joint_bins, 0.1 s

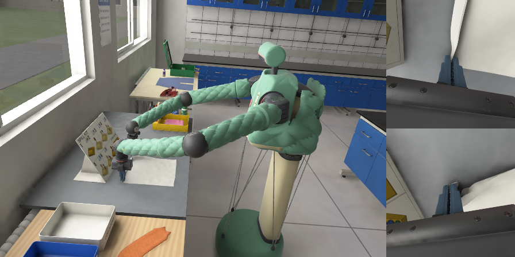R joints 73 12 -88 65 75 -81 -37, 914 59 23, -1 0 -100, -100 0 1, 2. L joints 82 40 -104 75 88 -70 -54, 914 326 22, -1 0 -100, -100 -1 1, 2. Torso joints 759. Base. Camera 544 1641 978, -1 -91 -42, -100 -2 8

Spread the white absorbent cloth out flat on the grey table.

128 129 129 129 128 129 128 70 128 129 129 129 128 129 128 71 128 128 128 128
